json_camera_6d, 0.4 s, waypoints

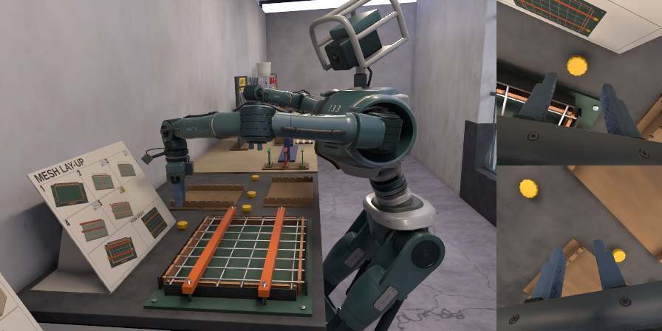R 29 -73 1554, 5 97 22, 73 12 -68, 34. L -200 102 1172, 4 97 23, -1 -22 97, 52. Base. Camera 436, -5 -97 -22
{"right": {"position": [0.029, -0.073, 1.554], "rotation": [0.685, -0.194, 0.702, 0.727, 0.120, -0.676], "gripper": 0.034}, "left": {"position": [-0.200, 0.102, 1.172], "rotation": [-0.999, 0.043, -0.002, -0.012, -0.225, 0.974], "gripper": 0.052}, "base": [0.000, 0.000, 0.000]}

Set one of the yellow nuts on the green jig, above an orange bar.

{"right": {"position": [0.029, -0.073, 1.554], "rotation": [0.685, -0.194, 0.702, 0.727, 0.120, -0.676], "gripper": 0.034}, "left": {"position": [-0.201, 0.109, 1.172], "rotation": [-0.999, 0.042, -0.003, -0.012, -0.225, 0.974], "gripper": 0.052}, "base": [0.000, 0.000, 0.000]}
